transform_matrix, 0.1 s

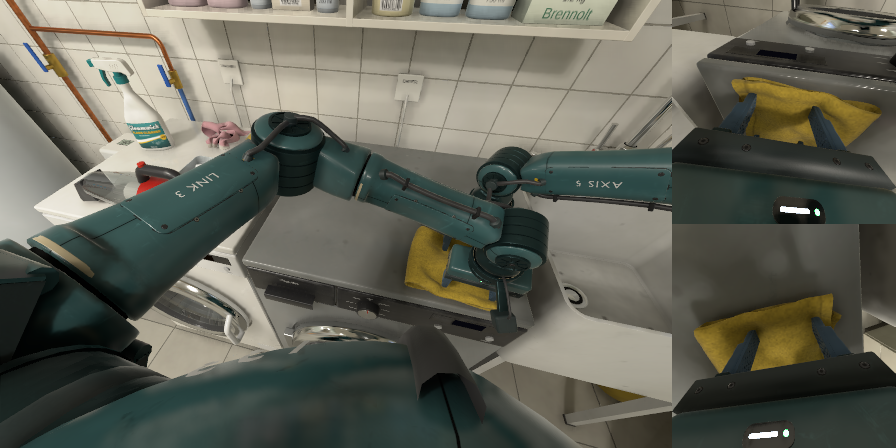R 508 -145 28, 7 -9 -99, -6 -99 9, 74. L 411 -147 27, 25 -10 -96, 9 99 -8, 74. Base. Head 18 47. Camera 105 24 468, 65 21 -74, 31 -95 0
right matrix: 0.996 -0.059 0.066 0.508 -0.053 -0.994 -0.095 -0.145 0.071 0.091 -0.993 0.028; gripper: 0.074
left matrix: -0.963 0.089 0.253 0.411 0.065 0.992 -0.105 -0.147 -0.260 -0.085 -0.962 0.027; gripper: 0.074
base: 0.000 0.000 0.000
head: 0.310 0.826

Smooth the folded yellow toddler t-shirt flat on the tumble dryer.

right matrix: 0.996 -0.059 0.066 0.507 -0.053 -0.994 -0.095 -0.150 0.071 0.091 -0.993 0.027; gripper: 0.080
left matrix: -0.964 0.089 0.250 0.412 0.067 0.993 -0.097 -0.151 -0.257 -0.077 -0.963 0.026; gripper: 0.079
